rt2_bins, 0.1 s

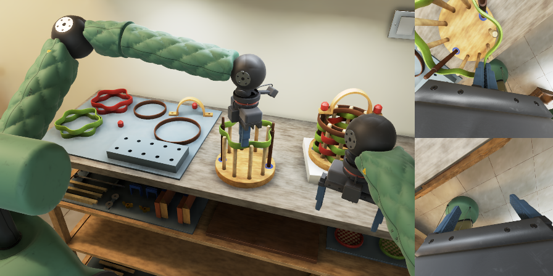R 524 -486 138, 0 0 -100, 0 -100 0, 110. L 632 -176 160, 0 0 -100, -66 -75 0, 3. Camera -93 -517 718, 70 44 -57, 53 -85 -1

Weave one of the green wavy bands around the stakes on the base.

0 128 128 128 128 128 128 0 128 127 124 128 128 128 255
